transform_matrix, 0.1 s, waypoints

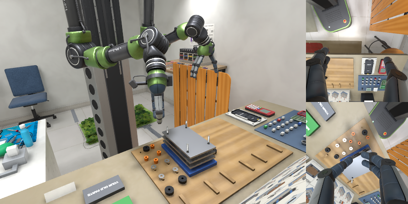R 450 -200 170, 0 0 -100, -69 73 0, 20, tips 0 -19 145, 12 18 147, -12 18 147. L 373 258 210, 0 0 -100, 38 92 0, 126, tips 0 75 145, 12 -74 147, -12 -74 147. Base. Camera 801 -587 429, -65 67 -37, 74 67 -7
right matrix: -0.726 -0.688 -0.002 0.450 -0.688 0.726 0.004 -0.200 -0.001 0.004 -1.000 0.170; gripper: 0.020; thumb: 0.000 -0.019 0.145; index: 0.012 0.018 0.147; middle: -0.012 0.018 0.147
left matrix: -0.924 0.383 0.005 0.373 0.383 0.924 0.003 0.258 -0.003 0.004 -1.000 0.210; gripper: 0.126; thumb: 0.000 0.075 0.145; index: 0.012 -0.074 0.147; middle: -0.012 -0.074 0.147
base: 0.000 0.000 0.000

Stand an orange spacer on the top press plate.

right matrix: -0.724 -0.690 0.003 0.450 -0.690 0.724 0.004 -0.200 -0.005 0.000 -1.000 0.170; thumb: 0.000 -0.019 0.146
left matrix: -0.924 0.382 0.005 0.372 0.382 0.924 0.001 0.259 -0.004 0.003 -1.000 0.210
base: -0.001 -0.025 -0.099
